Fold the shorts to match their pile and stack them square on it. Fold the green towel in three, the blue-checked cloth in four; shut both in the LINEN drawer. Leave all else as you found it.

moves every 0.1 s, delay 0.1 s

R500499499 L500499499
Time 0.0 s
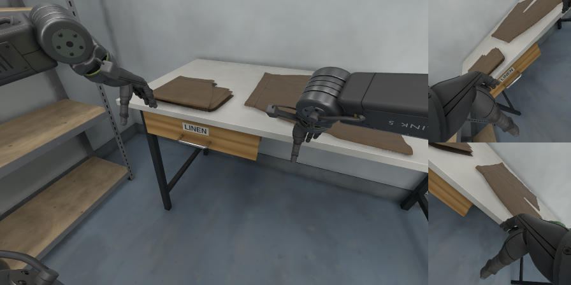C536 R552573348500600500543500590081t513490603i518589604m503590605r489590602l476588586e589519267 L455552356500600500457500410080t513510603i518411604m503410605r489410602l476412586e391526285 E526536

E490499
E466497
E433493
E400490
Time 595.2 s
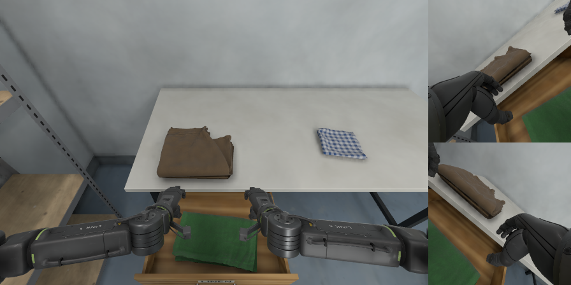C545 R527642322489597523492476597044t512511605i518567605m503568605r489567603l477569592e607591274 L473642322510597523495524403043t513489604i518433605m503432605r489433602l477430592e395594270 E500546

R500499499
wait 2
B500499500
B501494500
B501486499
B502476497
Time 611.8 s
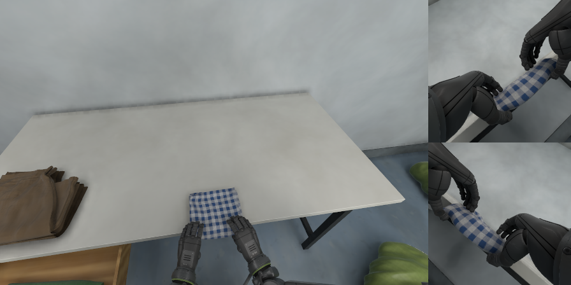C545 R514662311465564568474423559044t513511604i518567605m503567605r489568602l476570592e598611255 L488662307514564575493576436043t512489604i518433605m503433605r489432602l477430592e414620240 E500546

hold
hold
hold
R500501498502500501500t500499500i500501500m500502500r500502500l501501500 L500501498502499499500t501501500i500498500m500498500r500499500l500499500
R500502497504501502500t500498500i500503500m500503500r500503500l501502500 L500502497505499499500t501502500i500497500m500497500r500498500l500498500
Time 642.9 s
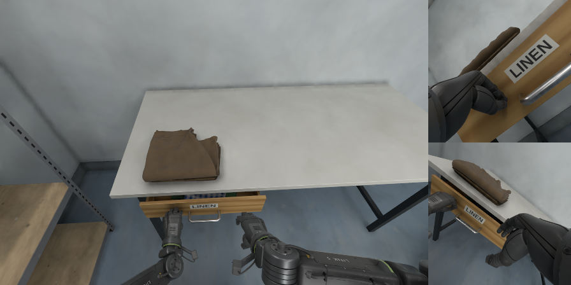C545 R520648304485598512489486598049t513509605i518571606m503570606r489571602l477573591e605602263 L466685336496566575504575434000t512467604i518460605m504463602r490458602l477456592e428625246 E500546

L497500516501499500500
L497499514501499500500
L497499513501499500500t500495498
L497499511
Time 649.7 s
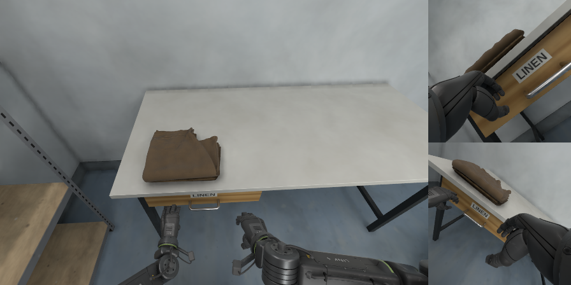C545 R520649303485598512489486598049t513509605i518571606m503570606r489571602l477573591e605602262 L464681333498569572504572431019t512477604i518445605m503446605r490445602l477444592e422623241 E500546

L498486480496503498500t500505500i500495500m500495500r500495500l500495500e479492487
L497486479495503499500l500497500
L496484478493504499500t501504501i499496500m500495500r500495500l500496500
L496482478492504499500
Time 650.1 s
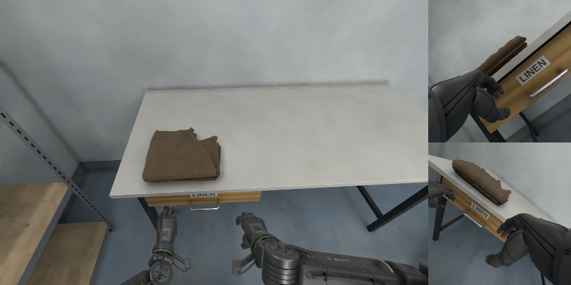C545 R520648303485598512489486598049t513509605i518571606m503570606r489571602l477573591e605602263 L464676325503573569503569427030t512482604i518439605m503440605r490440602l477438592e415621236 E500546

L496480477492504499500t500504500i500496500m500495500r500495500l500495500
L496478476492504499500t500502500i500498500m500498500r500498500l500497500
L496476475492504500500t500504500i500496500m500496500r500496500l500495500
L496475475492504499500t500502500i500498500m500498500r500498500l500498500
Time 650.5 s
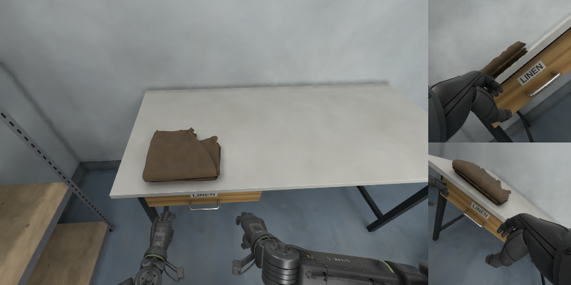C545 R520648303485598512489486598049t513509605i518571606m503570606r489571602l477573591e605602263 L463669317506579561500561421038t512486604i518435605m503435605r490435602l477433592e407616230 E500546

L496477477493504499500t500504500i500496500m500496500r500496500l500496500
L496479480493504499500t500502500i500498500m500498500r500498500l500498500
L497483484495503500500t500504500i500497500m500497500r500497500l500497500
L498487488496502500500
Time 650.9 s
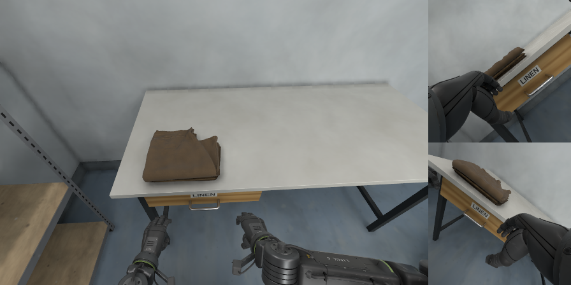C545 R520648304485598512489486598049t513509605i518571606m503570606r489571602l477573591e605602263 L462661309510585553497553415045t512490605i518431605m503431605r489431602l477429592e398609227 E500546

L499492492t500502500
hold
L500499498
hold
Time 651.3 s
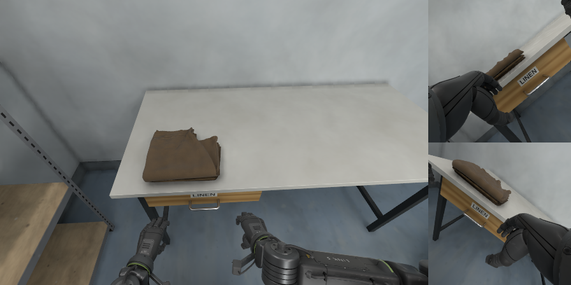C545 R520648304485598512489486598049t513509605i518571606m503570606r489571602l477573591e605602263 L461658305511586549495550413050t512492605i518430605m503430605r489429602l477427592e395606226 E500546

hold
hold
hold
hold
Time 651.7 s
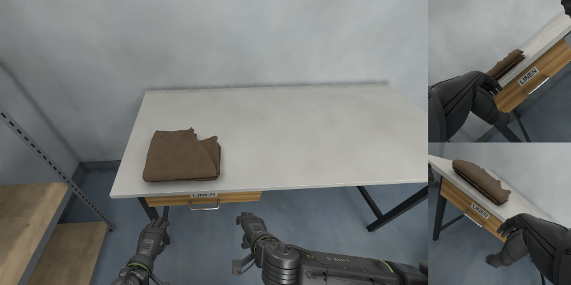C545 R520648304485598512489486598049t513509605i518571606m503570606r489571602l477573591e605602263 L461658305511586549495550413050t512492605i518430605m503430605r489429602l477427592e395606226 E500546

hold
hold
hold
hold
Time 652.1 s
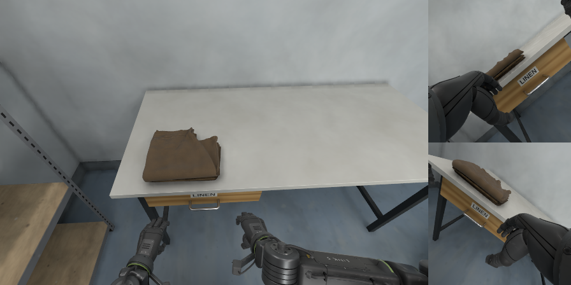C545 R520648304485598512489486598049t513509605i518571606m503570606r489571602l477573591e605602263 L461658305511586549495550413050t512492605i518430605m503430605r489429602l477427592e395606226 E500546

done
